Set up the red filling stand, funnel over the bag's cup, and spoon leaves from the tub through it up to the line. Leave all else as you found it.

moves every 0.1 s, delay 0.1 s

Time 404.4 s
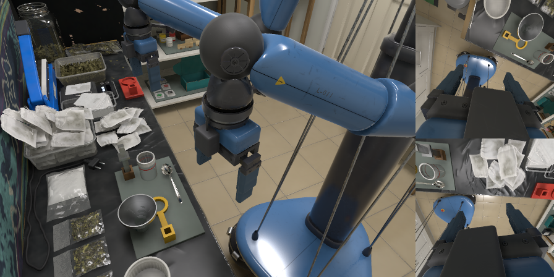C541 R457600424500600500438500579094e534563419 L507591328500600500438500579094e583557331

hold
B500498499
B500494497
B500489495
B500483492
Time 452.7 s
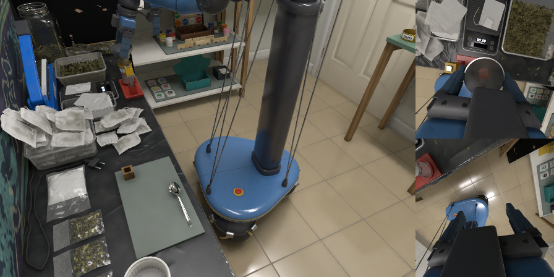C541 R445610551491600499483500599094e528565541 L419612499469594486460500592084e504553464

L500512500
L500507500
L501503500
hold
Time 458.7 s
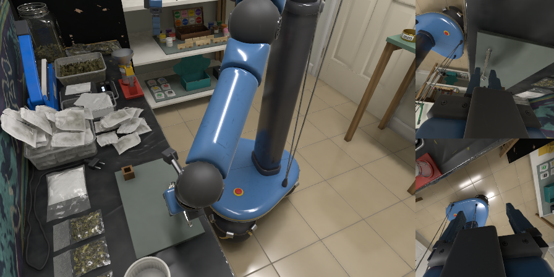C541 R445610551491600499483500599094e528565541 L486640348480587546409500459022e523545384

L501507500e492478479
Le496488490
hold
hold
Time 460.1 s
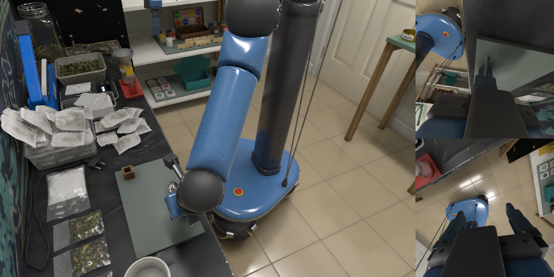C541 R445610551491600499483500599094e528565541 L486642348480587545409500459007e520538377

L501483501
L500473501
L500464501
L501465501
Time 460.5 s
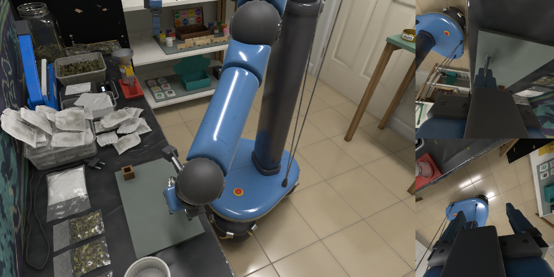C541 R445610551491600499483500599094e528565541 L486635348480587545409500459007e524549389

L501471501
L500480501
L499490500
L500497500
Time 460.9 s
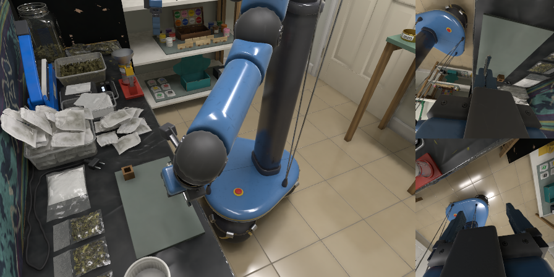C541 R445610551491600499483500599094e528565541 L486622348480587545409500459007e527553394

L500499500
hold
hold
B501497499
B503490495
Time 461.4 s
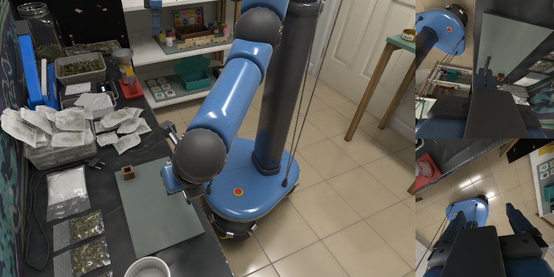C541 R445610551491600499483500599094e528565541 L486621348480587545409500459007e527553394

B507478488
B511465482
B514454477
B517447473
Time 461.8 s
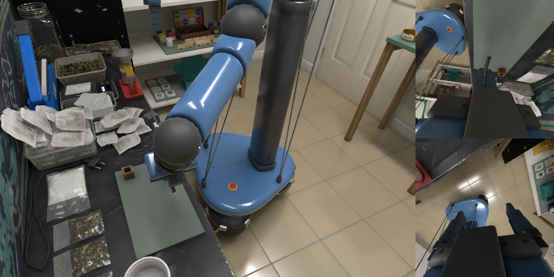C541 R442609564491600500487499599094e525565549 L474622360481586547407500462007e519553403

B518443470
B518442470
B516444471
B515450473
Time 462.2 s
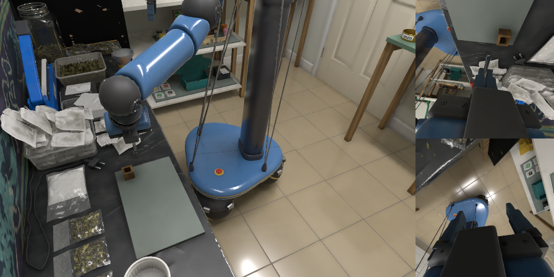C541 R434610598491600500496500600094e516565573 L448621392486587547404500471007e497553428

B513458477
B510468483
B507479489
hold
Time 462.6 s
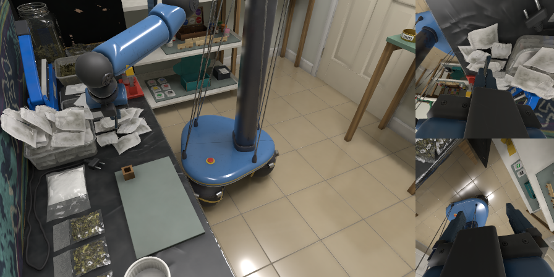C541 R431610621491600500503500600094e511565593 L432621414489587548403500477007e482553449

hold
hold
hold
hold
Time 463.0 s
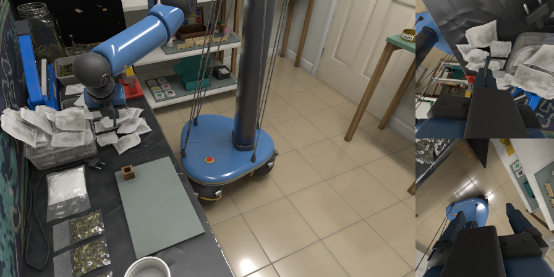C541 R432609620491600501503499600094e511565595 L432622413489587549403500477007e481553451

hold
hold
hold
hold
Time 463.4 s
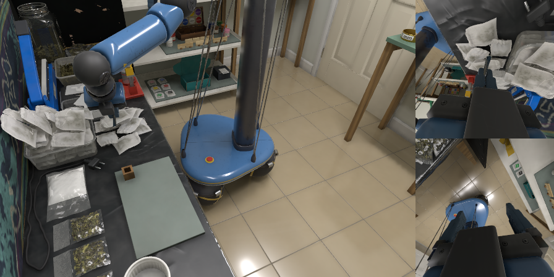C541 R431610622491600500503500600094e511565595 L431621415489587548403500478007e481553451

hold
R499501493499497501500 L497494507499498500500
R496504487497494503500 L493487517498495499500
R493506480494490505500 L490479528497492499500
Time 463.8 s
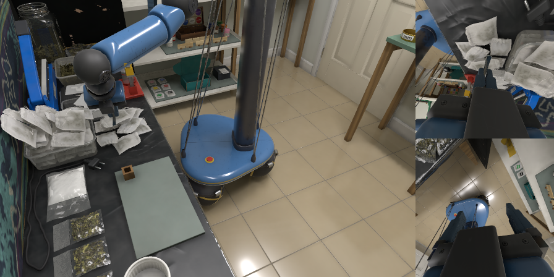C541 R431610619490599499500501600094e511565595 L431620416488587547403500475007e481554453

R492507473493486506500 L487474535496490499500
R492508469493484507500 L485473539496489498500
R491508467492484507500 L484474541496488498500
R491507467492485507500 L482479544496487497500
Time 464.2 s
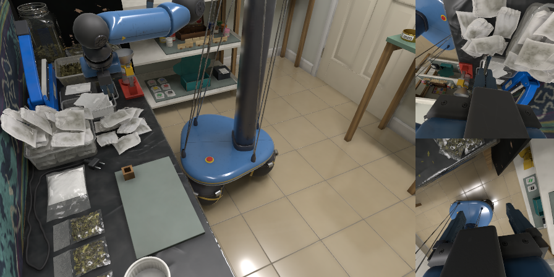C541 R427613607483597486479510597094e514565595 L425609432484591539408500461007e486561467

R491507467492485508500 L482485546495487496500
R491507467492484508500 L481491547495487496500
R492508467492484507500 L481495548495486496500
R492507467492484507500 L481497548495486495500
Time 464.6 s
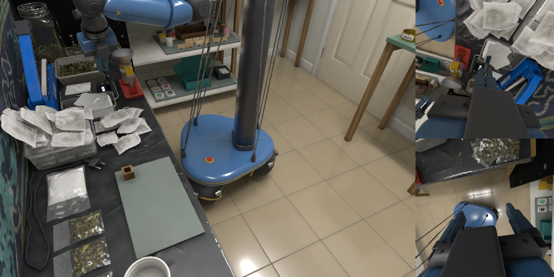C541 R423617592477593470455517588094e516565596 L417603452483595528418502443007e491564479

R492507467492484507500 L481497547494486495500
R491507467492484507500 L480497546494486495500
R492506467492484508500 L480498547495487495500
R492506467492484508500 L479498547495487495500
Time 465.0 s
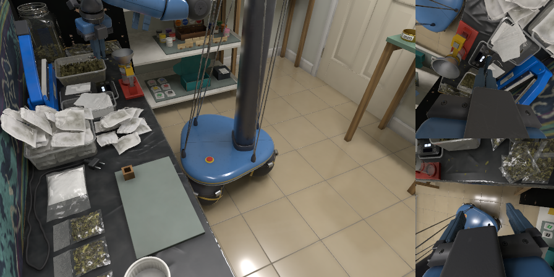C541 R420620578477586454433520572094e513565597 L408602473486598515432501427007e491565486

R492507468492484507500 L479499546495487495500
R493507468492484507500 L478505543495490494500
R493506467492485507500 L478511540495494493500
R493506467492485507500 L481513531496497494500
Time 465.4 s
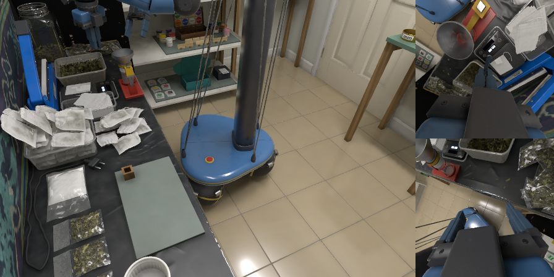C541 R417623563481577440416519551094e508566598 L399603492493600505445500417007e482563490

R493507468492484507500 L486512521497499495500
R494507468492484507500 L492507511
R494506468492484507500 L497503505500500499500
R495506469492484507500 L500501501500500500500
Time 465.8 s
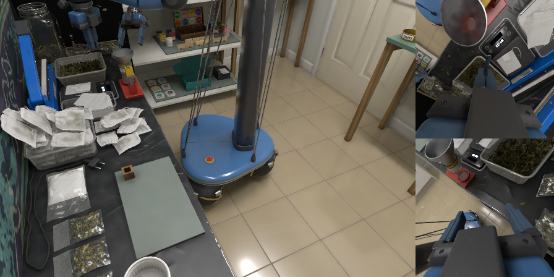C541 R414627549489568427405515528094e498566598 L393608501500600500446500416007e473560494

R495506469492485507500
R494506469493485507500
R494506471493485507500
R496505476494488506500
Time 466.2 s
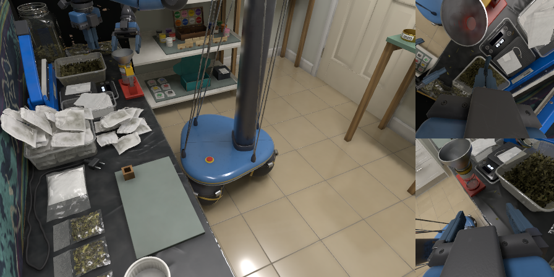C541 R411629535501558419400506503094e485565596 L394608501500600500446500416007e473560494

R497503483496491504500
R499501490498495502500 L500499500
R500501496499498501500
R500500499499499501500
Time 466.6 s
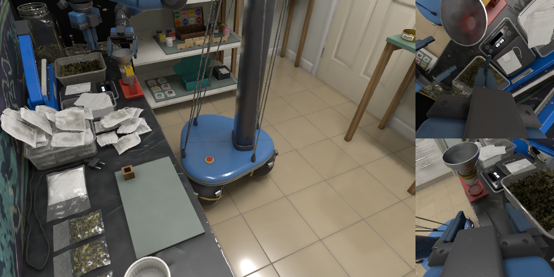C541 R410631528508554416400500491094e475562593 L393608501500600500446500416007e473560494

R500500500
hold
hold
L497508501498500497500
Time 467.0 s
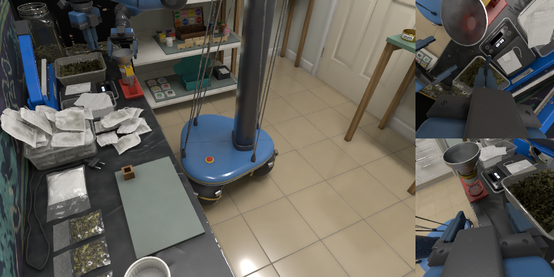C541 R410631528508553416400499491094e474562593 L393608501500600500446500416007e473560494

L492518502497500495500
L487528505496500494500
L483534507496500495500
L484533508
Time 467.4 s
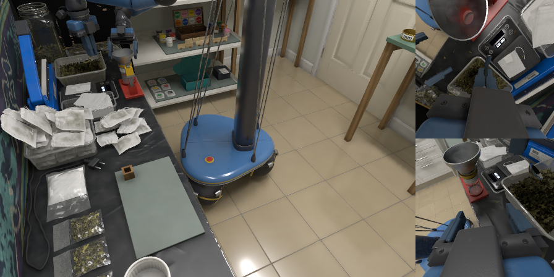C541 R410631528508553416400499491094e474562593 L389618502508600495446500416007e466556495

L486529508500500501500
L486525509502500504500
L485522510504500506500
L483517511505500508500
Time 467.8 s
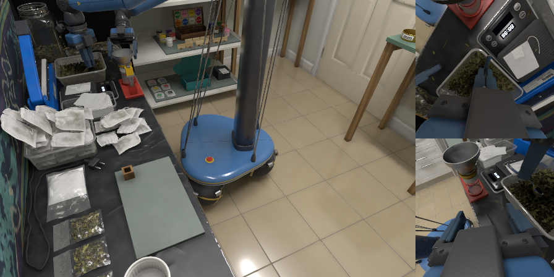C541 R410631528508553416400500491094e474562593 L383630506506600496446500416007e456551498

L482511511507500511500
L483509511508500513500
L486508509509500514500
L490504506510500515500
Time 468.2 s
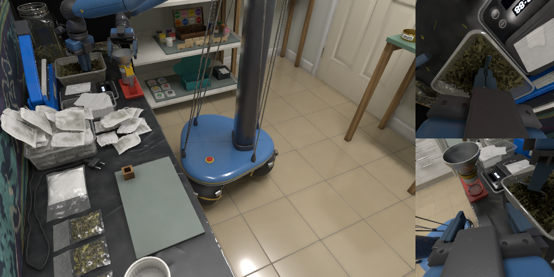C541 R410631528508553416400500491094e474562593 L375636511489599507446500416007e456550498

L495500503510500516500
L499495501509500515500
L502489499508500512500
L503482498506500509500
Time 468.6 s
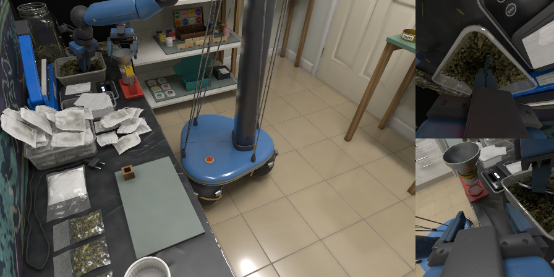C541 R410631528508553416400500491094e474562593 L373635512468593520446500416007e467557494

L505476497504500507500
L510469494503501505500
L516464491
L525462486501502500500
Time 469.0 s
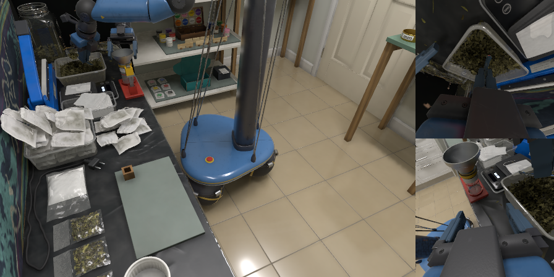C541 R410631528508553416400500491094e474562593 L377623510459588526446500416007e478562492

L533463483500504499500
L539467481499505499500
L542473480499506498500
L546484481498507497500
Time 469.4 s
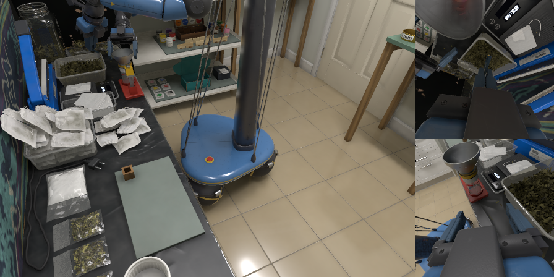C541 R410631528508553416400500491094e474562593 L391607502461588528441500419007e492565490

L549493482498507497500
L551499482498507497500
L551502482498507497500
L546502485499505498500
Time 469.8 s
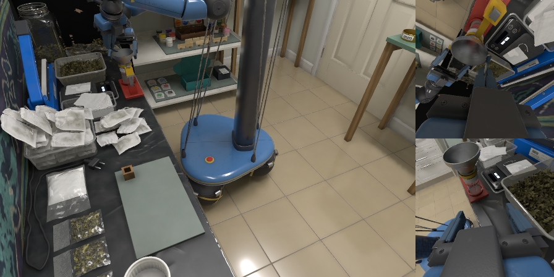C541 R410631528508553416400500491094e474562593 L413604494467590529433500426007e507566491

L540502487499503499500
L529501489495503500500
L518499492491504500500
L507497495487506501500
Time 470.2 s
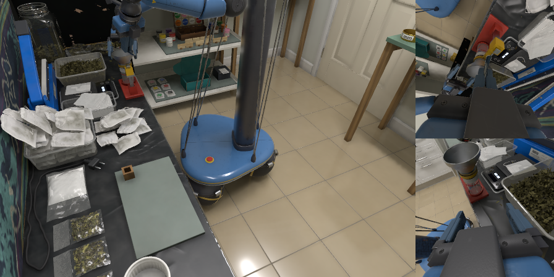C541 R410631528508553416400499491094e474562593 L428604489469591526429496430007e521565495

L500495497484507502500
L498494498482507503500
L498494498482508503500
L498494499483508503500
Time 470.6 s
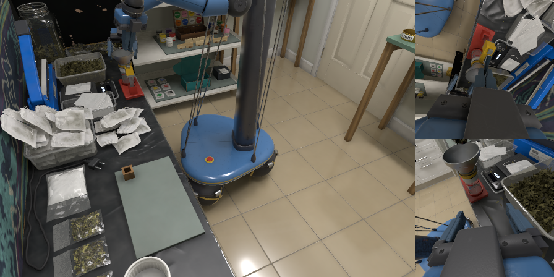C541 R410631528508553416400500491094e474562593 L428602487468594506422477441007e524564494

L498494500483507503500
L498494501482507503500
L498494502482507502500
L498494502483507503500
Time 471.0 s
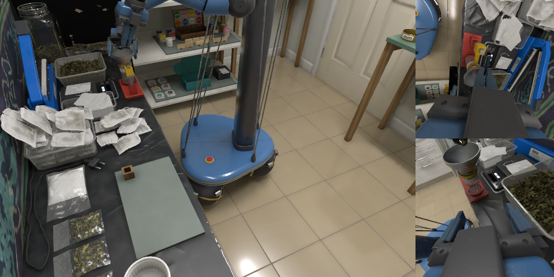C541 R410631528508553416400500491094e474562593 L427600488463592485418460459007e527564490

L498494503483508503500
L498495503483508503500
L499495504483507503500
L500496504483507502500
